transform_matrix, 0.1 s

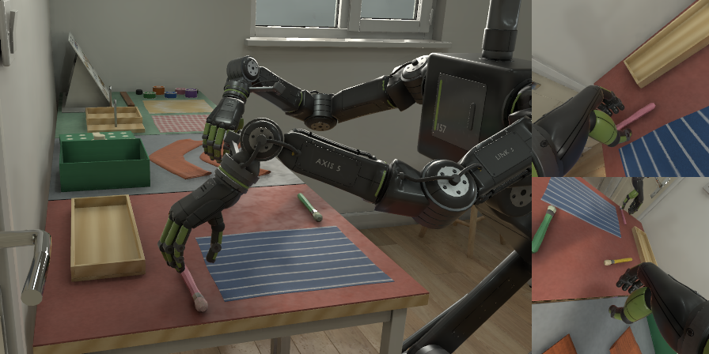R 529 -287 82, 9 -2 -100, 54 84 3, 39, tips 15 20 125, 21 74 126, 4 75 125, -12 75 122, -28 77 109. L 704 184 54, -1 0 -100, -100 -2 1, 39, tips 15 -20 125, 21 -74 126, 4 -75 125, -12 -75 122, -28 -77 109. Base. Camera 874 1030 476, -31 -90 -31, -95 31 4
right matrix: -0.840 0.536 0.088 0.529 0.536 0.844 -0.018 -0.287 -0.084 0.032 -0.996 0.082; gripper: 0.039; thumb: 0.015 0.020 0.125; index: 0.021 0.074 0.126; middle: 0.004 0.075 0.125; ring: -0.012 0.075 0.122; little: -0.028 0.077 0.109
left matrix: 0.015 -1.000 -0.012 0.704 -1.000 -0.015 -0.005 0.184 0.005 0.012 -1.000 0.054; gripper: 0.039; thumb: 0.015 -0.020 0.125; index: 0.021 -0.074 0.126; middle: 0.004 -0.075 0.125; ring: -0.012 -0.075 0.122; little: -0.028 -0.077 0.109
base: 0.000 0.000 0.000

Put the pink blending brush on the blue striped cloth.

right matrix: -0.942 0.315 0.114 0.544 0.316 0.949 -0.005 -0.257 -0.109 0.031 -0.993 0.075; gripper: 0.033; thumb: 0.015 0.024 0.124; index: 0.021 0.069 0.125; middle: 0.004 0.072 0.125; ring: -0.012 0.072 0.122; little: -0.027 0.075 0.109
left matrix: 0.016 -1.000 -0.003 0.710 -1.000 -0.016 -0.003 0.184 0.003 0.003 -1.000 0.050; gripper: 0.033; thumb: 0.015 -0.024 0.124; index: 0.021 -0.069 0.125; middle: 0.004 -0.072 0.125; ring: -0.012 -0.072 0.122; little: -0.028 -0.075 0.109
